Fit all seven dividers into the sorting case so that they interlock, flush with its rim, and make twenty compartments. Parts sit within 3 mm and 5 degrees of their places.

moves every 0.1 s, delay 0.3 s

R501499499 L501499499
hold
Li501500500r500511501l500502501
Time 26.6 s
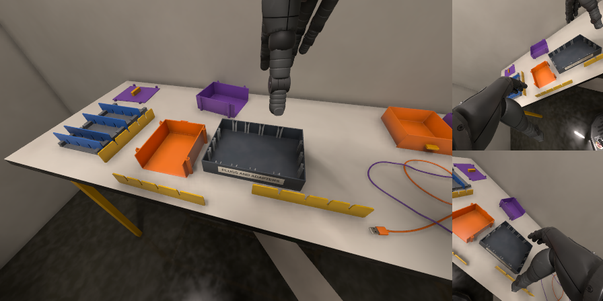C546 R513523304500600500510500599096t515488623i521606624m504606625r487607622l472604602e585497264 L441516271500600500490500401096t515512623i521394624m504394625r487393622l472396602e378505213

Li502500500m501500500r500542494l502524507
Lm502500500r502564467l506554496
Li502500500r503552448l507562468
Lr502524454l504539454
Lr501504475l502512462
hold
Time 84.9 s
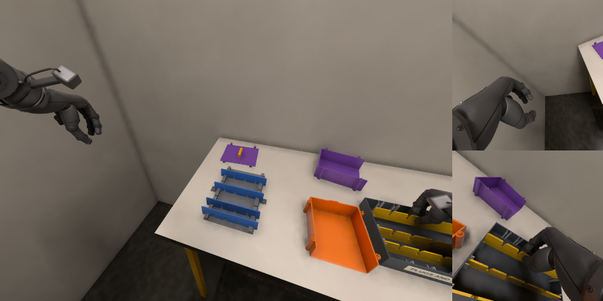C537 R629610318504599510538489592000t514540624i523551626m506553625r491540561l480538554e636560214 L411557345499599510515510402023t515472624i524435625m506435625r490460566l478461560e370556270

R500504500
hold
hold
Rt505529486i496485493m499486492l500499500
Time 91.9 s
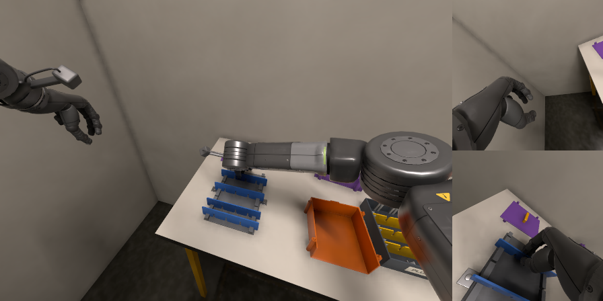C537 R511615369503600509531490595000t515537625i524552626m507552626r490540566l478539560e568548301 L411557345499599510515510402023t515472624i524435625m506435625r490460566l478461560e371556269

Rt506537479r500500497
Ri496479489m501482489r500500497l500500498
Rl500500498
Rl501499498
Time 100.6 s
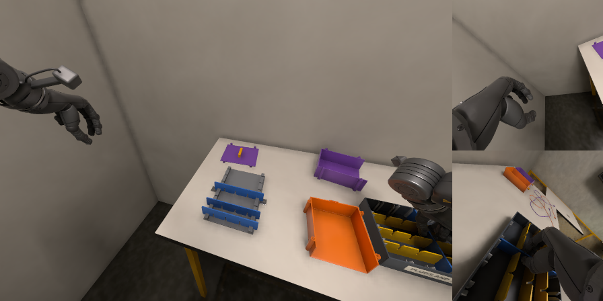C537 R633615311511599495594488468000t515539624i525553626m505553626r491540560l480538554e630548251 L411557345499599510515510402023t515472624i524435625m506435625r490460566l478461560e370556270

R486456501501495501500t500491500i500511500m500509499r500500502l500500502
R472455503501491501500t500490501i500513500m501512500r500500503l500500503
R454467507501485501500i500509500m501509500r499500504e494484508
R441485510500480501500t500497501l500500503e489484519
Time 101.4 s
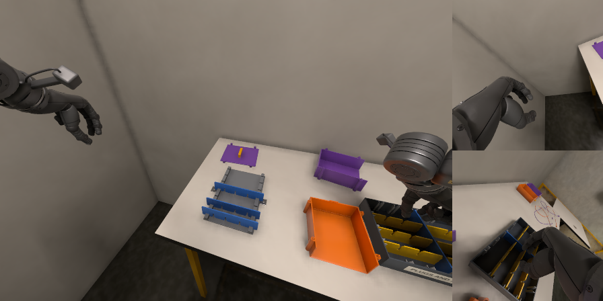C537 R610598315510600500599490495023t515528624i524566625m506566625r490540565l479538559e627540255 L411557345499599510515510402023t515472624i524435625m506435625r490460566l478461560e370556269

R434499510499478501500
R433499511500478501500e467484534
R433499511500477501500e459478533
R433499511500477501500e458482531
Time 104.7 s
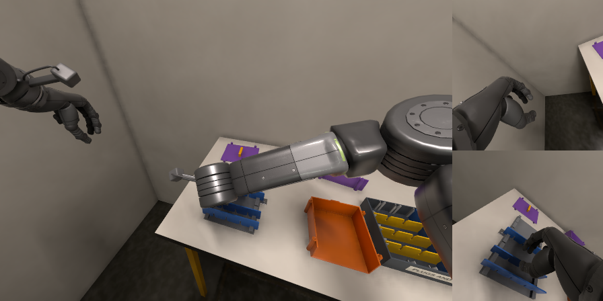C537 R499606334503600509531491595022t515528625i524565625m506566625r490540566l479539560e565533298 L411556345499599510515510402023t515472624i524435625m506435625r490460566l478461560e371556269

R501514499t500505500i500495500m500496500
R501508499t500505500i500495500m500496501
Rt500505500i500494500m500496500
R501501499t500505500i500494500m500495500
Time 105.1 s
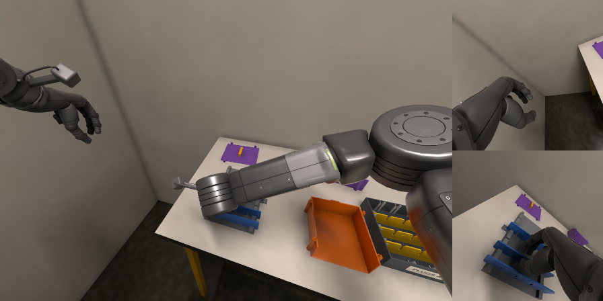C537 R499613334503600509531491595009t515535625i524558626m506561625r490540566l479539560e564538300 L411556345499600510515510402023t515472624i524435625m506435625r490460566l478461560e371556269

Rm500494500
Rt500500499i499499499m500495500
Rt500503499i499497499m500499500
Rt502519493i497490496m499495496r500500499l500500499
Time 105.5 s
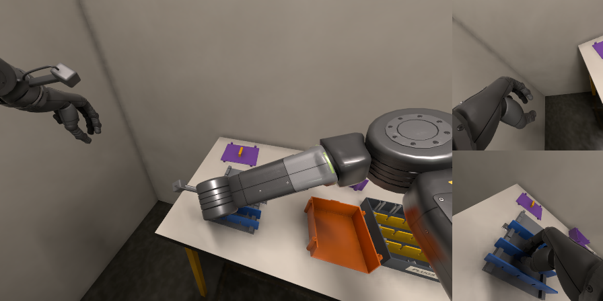C537 R499615334503600509531490595001t515539625i525554626m506555625r490540566l479539560e564538300 L411556345499599510515510402023t515472624i524435625m506435625r490460566l478461560e371556269

Rt504533485i496484494m499488493r500500497l500500497
Rt506541477i494478490m498483489l501500497
Ri494478489r500500497
Ri493478489m497483489r500500497l501501498
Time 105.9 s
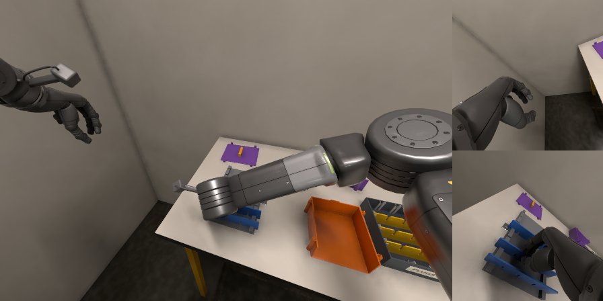C537 R500615334503600509531491595000t515540625i524553626m506554625r490540566l479539559e564538300 L411556345499599510516510402023t515472624i524435625m506435625r490460566l478461560e371556269

Rl501500498
Rm497483490r500500497l500500498
Rr500500497l500500498
hold
Rr500501497l500501498
hold
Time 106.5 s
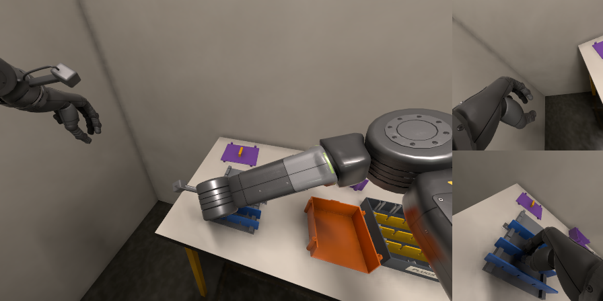C537 R500615334503600509531491595000t515541624i525553626m507553625r490540561l479540555e564538300 L411556345499599510515510402023t515472624i524435625m506435625r490460566l478461560e371556269

Rl502498501
hold
hold
hold
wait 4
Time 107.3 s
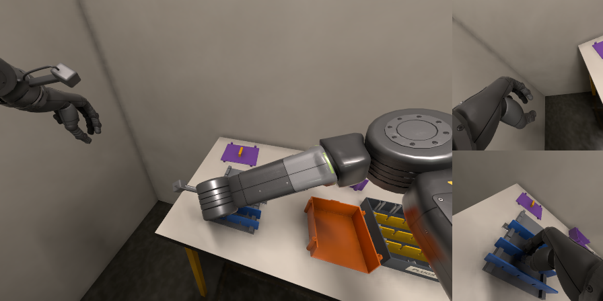C537 R500615334503600509531491595000t515541624i525553626m506553625r491541557l480538554e564538300 L411556345499599510515510402023t515472624i524435625m506435625r490460566l478461560e371556269

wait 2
R501493499
R501485499
R501471499
R504461498500501500500
R520458495500506500500
R538464492500511499500
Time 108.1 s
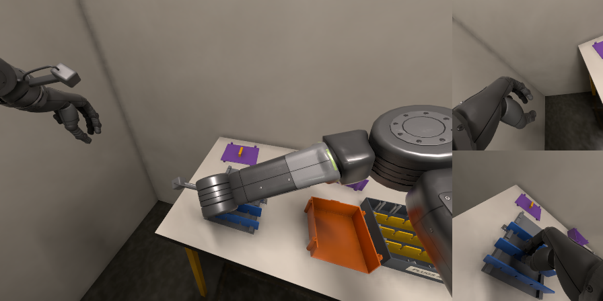C537 R500611334503600509531491594000t515541624i525552626m507553625r491541557l480538554e564537299 L411556345499600510515510402023t515472624i524435625m506435625r490460566l478461560e371556269

R554478489501516499500
R562491487501519500500
R566498486501520500500
R565499487501520499500
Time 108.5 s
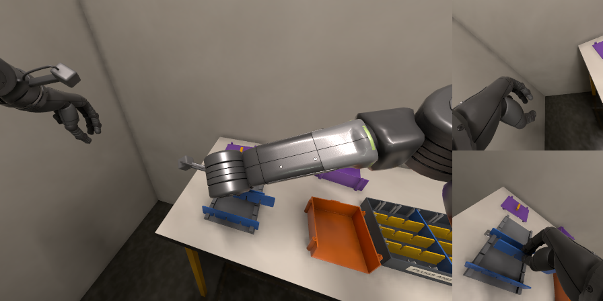C537 R512596332505599509543490590000t515541624i525552626m507554625r491541557l480538554e574527294 L411556345499599510515510402023t515472624i524435625m506435625r490460566l478461560e371556269

R565500486500520499500e538499481
R565500486500520499500e538499478
R566499486501520499500e538500475
R566500487501520498500
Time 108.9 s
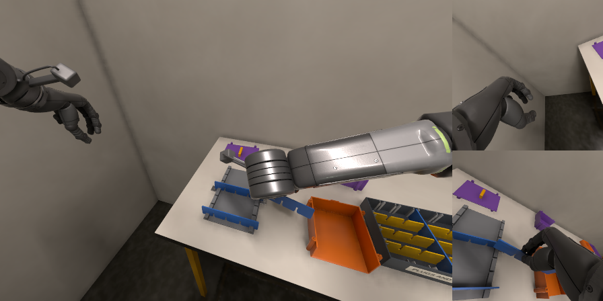C537 R534596328507599509563489577000t515541624i525552626m507554625r491541557l480538554e587527290 L411556345499599510515510402023t515472624i524435625m506435625r490460566l478461560e371556269

R565499487500520499500
R566499487500521499500
R566499487500520499500
R565499487501520498500
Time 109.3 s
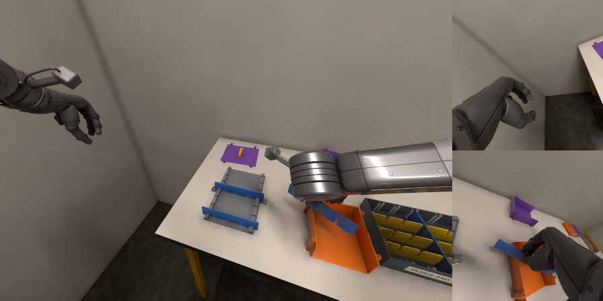C537 R560596323510599508581487557000t515541624i525552626m507554625r491541557l480538554e603527280 L411557345499599510515510402023t515472624i524435625m506435625r490460566l478461560e371556269

R565499486500520498500e529509465
R564499486500520498500e525509466
R565499487500520499500e523510465
R565499487501520499500
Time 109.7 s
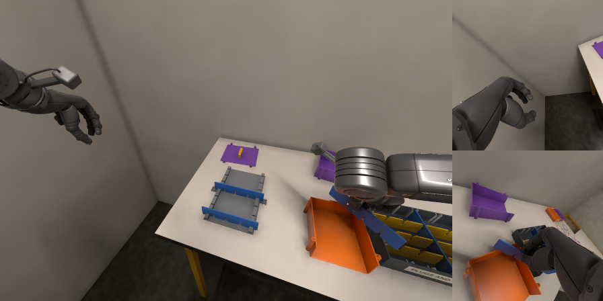C537 R589596318513599504595486529000t515541624i525552626m507554625r491541557l480538554e620532263 L411557345499600510515510402023t515472624i524435625m506435625r490460566l478461560e370556269

R566499487500520498500
R565499487500520498500
R564500487500520498500
R563501488500519498500
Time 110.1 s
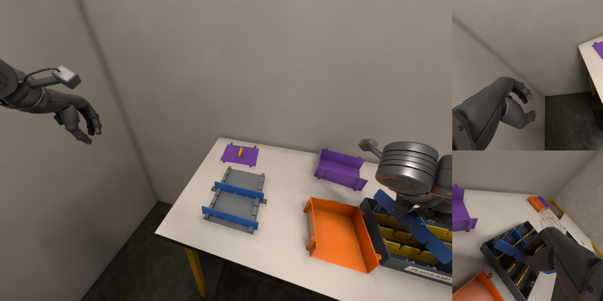C537 R612596313515599501599485505000t515541624i525552626m507554625r491541557l480538554e627535253 L411557345499599510515510402023t515472624i524435625m506435625r490460566l478461560e370556269

R555506489500517498500e505507488
R543512491500513499500
R524516495500508499500
R509517498
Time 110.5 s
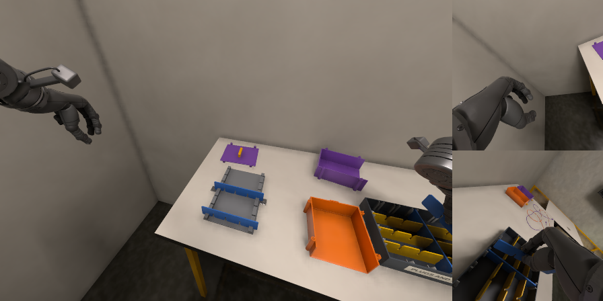C537 R640597308516599496596483476000t515541624i525552626m507554625r491541557l480538554e632542242 L411557345499599510515510402023t515472624i524435625m506435625r490460566l478461560e370556269

R500511500
hold
hold
hold
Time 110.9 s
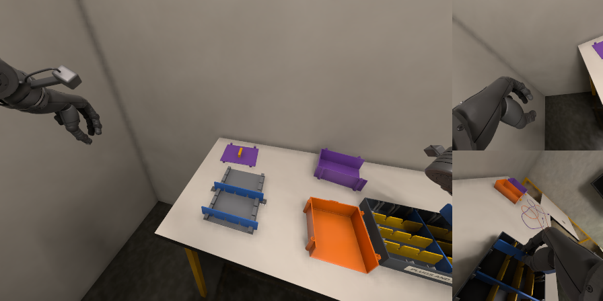C537 R646604307517598494594483469000t515541624i525552626m507554625r491541557l480538554e632544242 L411557345499599510515510402023t515472624i524435625m506435625r490460566l478461560e370556269

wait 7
R499499499
hold
hold
hold
hold
hold
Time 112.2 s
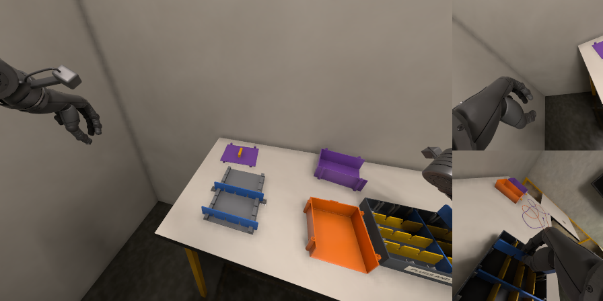C537 R646604307517598495594483469000t515541624i525552626m507554625r491541557l480538554e632544242 L411557345499599510515510402023t515472624i524435625m506435625r490460566l478461560e370556269

hold
R500499500502504502500
R500499500503507505500
R500499500502506504500
R500500499
R500500499
R500501499
R500502499
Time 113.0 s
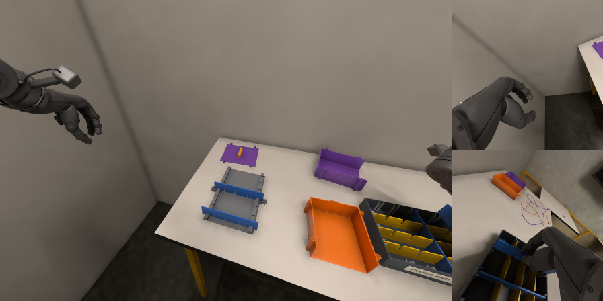C537 R646604307512599496592487463000t515541624i525552626m507554625r491541557l480538554e632544243 L411557345499599510515510402023t515472624i524435625m506435625r490460566l478461560e370556269

R500504499
R500506499
R500507499
R500504500
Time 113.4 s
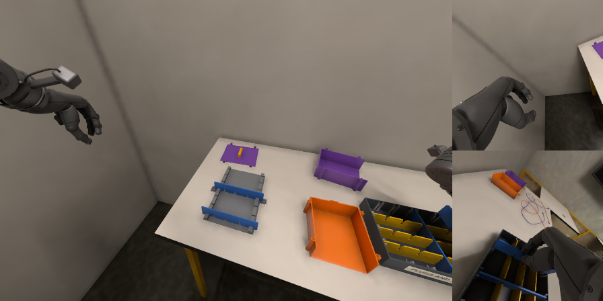C537 R646605307512599496592487463000t515541624i525552626m507554625r491541557l480538554e632544243 L411557345499599510515510402023t515472624i524435625m506435625r490460566l478461560e370556269

R499501500
hold
hold
R499505499
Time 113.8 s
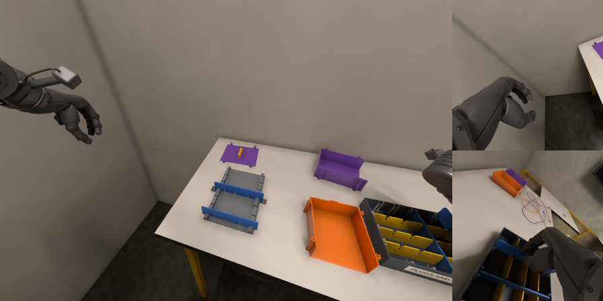C537 R646607307512599496592487463000t515541624i525552626m507554625r491541557l480538554e632545243 L411557345499599510515510402023t515472624i524435625m506435625r490460566l478461560e370556269

R499511499
R500516499
R500518499
R500517499
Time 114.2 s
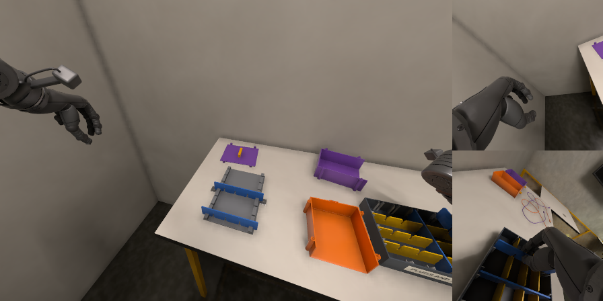C537 R646608307512599496592487463000t515541624i525552626m507554625r491541557l480538554e632545244 L411557345499599510515510402023t515472624i524435625m506435625r490460566l478461560e370556269

R500515499
R499510500
hold
hold
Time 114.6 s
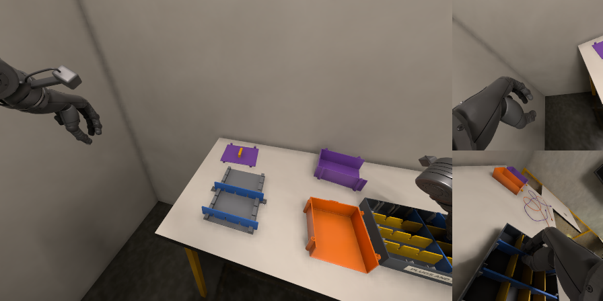C537 R646614307512599496592487463000t514542624i525552626m507554625r491541557l480538554e632547245 L411557345499599510515510402023t515472624i524435625m506435625r490460566l478461560e370556270

hold
R499502500t504530485i495484493m499486493l500500501 L512504497500502500500
R499501500t501511496i498494498m499495498l500500501 L525509494500504500500
R499500501t500499500i499501500m499500500l501500500 L540514491500506500500
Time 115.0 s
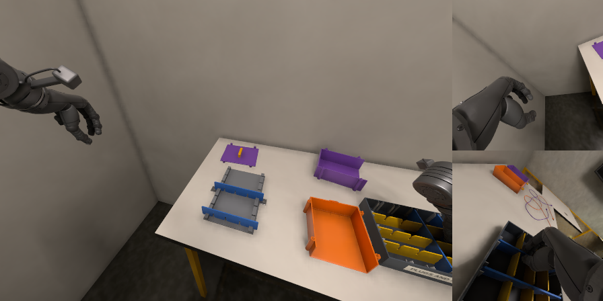C537 R646615307512599496592487463000t514542624i525552626m507554625r491541557l480538554e632547245 L411557345499599510515510402023t515472624i524435625m506435625r490460566l478461560e370556270

R500497502i497502500m498501500l501500500 L548517490500507500500
R500485501500500501500t499498500i499501500m499501500 L554520488500508500500
R499469501501499502500t500498499i499502499m499502499 L554520487499508500500
R494453502501493502500t500494499i500508500m499505499r500500501l500500501 L554519486500508500500
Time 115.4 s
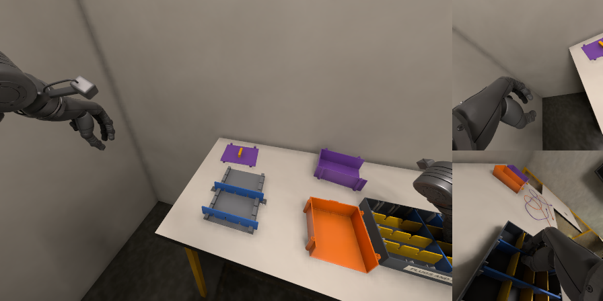C537 R646615307512599496592487463000t515540625i526554626m507556626r491541557l480538554e632547245 L422561343499599510510510401023t515472624i524435625m506435625r490460566l478461560e371557272

R488447504500485502500t500490500i499512499m500511500r500499504l500500502 L554520486500508500500
R481458508499476501500t500490500i499510499m500509500l499501504 L554520486500508499500
R476474510499469501500i499505499m500504500r500500506 L553520486499508499500
R472485512500466500500r499501504l500501503 L553519487500508500500
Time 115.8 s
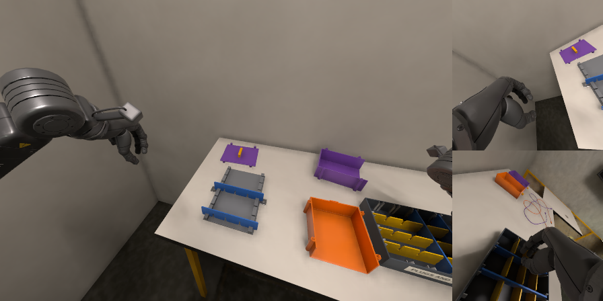C537 R644600308510599498595490471012t515534624i525561626m506561625r491540559l479538555e633544240 L446570337500599510497510401023t515472624i524435625m506435625r490460566l478461560e379560283

R472487512500465500500r499501503 L554520486500509500500
R472488512500465500500i500499500r500500502 L553519487500508500500
R472487512500464500500l500500501e503503484 L554520486500508500500
R472488512501464501500e502503485 L554520487500508500500
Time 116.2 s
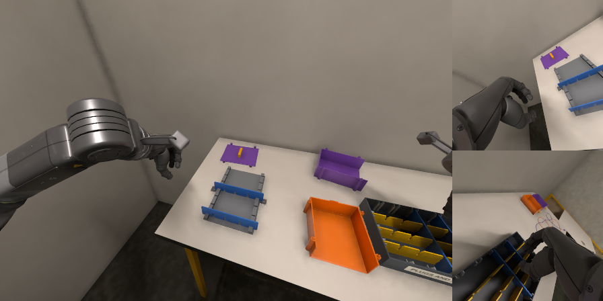C537 R634592313510600501598490515023t515528624i524566625m506565625r490541564l479539559e634544235 L467578332501599510486510401023t515472624i524435625m506435625r490460566l478461560e391564295

R472487512501465501500r500500501 L552521487500508499500
R472487512500465500500 L549525487500508499500
R472487512500465500500 L543531488500507499500
R475489511500469500500 L527536492500504500500
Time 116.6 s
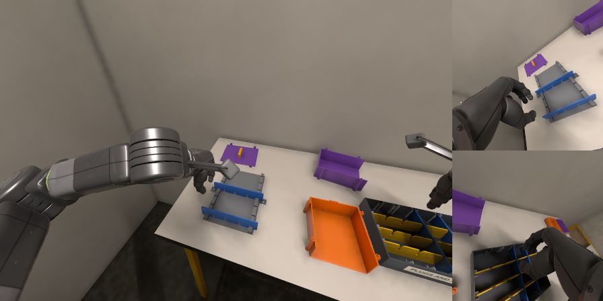C537 R623587318507600505580491560022t515528624i524565625m506565625r490540566l478539560e635546230 L489587327502600509476510403023t515472624i524435625m506435625r490460566l478461560e407568306

R478490510501474500500 L512537496500502500500
R484492507501481500500 L502530499
R489494504500486501500 L499522499
R494496501500493501500 L499511499
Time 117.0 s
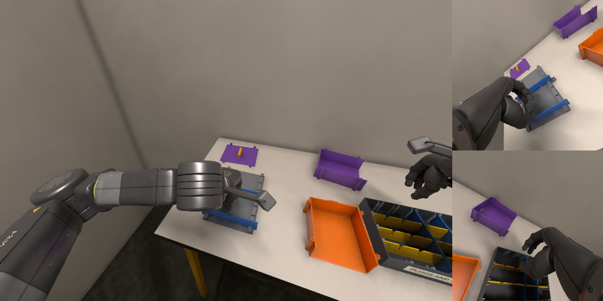C537 R613583323505600508547491588022t515528624i524565625m506565625r490540566l478539560e635547228 L502600324502600509469509405023t515472624i524435625m506435625r490460566l478461560e416575308

hold
hold
hold
hold
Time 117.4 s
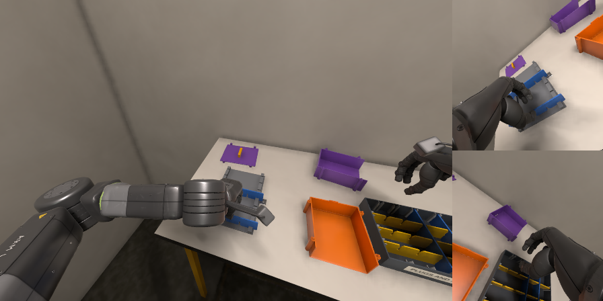C537 R610582324503600509536491593022t515528624i524565625m506565625r490540566l478539560e635547227 L502606324503600509469510405023t515472624i524435625m506435625r490460566l478461560e416578307

hold
hold
R498499499 L497499500
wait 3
L499506499t500499500i500502500m500502500
L500513499t500497500i500505500m500504500
